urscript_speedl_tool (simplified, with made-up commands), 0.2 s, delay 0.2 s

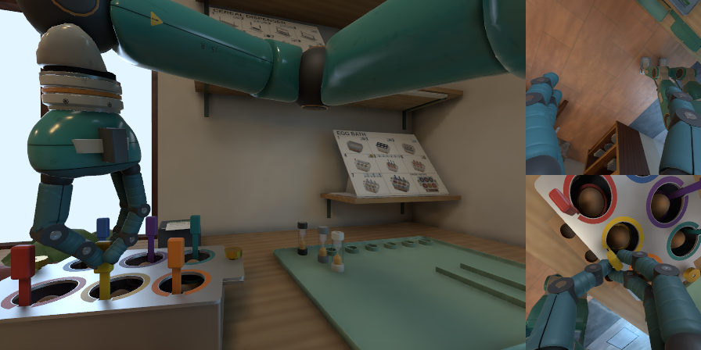R -174 82 241, -4 98 21, 43 -17 89, 0, tips 0 -10 145, 12 12 148, -12 0 143. L -429 -12 -330, 0 100 0, 70 0 72, 126, tips 0 75 145, 12 -74 147, -12 -74 147. Base. Head -46 0. Camera 230, 0 0 100, 100 0 0

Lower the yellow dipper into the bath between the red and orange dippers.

right: speedl(in_tool([0.000, 0.000, 0.000, 0.00, 0.00, 0.00]), a=5)
right: rq_move(226)
right: set_thumb([0.000, -0.017, 0.000])
right: set_index([0.000, -0.002, -0.005])
right: set_middle([0.000, 0.045, 0.009])
left: speedl(in_tool([0.000, 0.000, 0.000, 0.00, 0.00, 0.00]), a=5)
left: rq_move(0)
left: set_thumb([0.000, 0.000, 0.000])
left: set_index([0.000, 0.000, 0.000])
left: set_middle([0.000, 0.000, 0.000])
set_base([0.000, 0.000, 0.00])
set_head([0.00, 0.00])
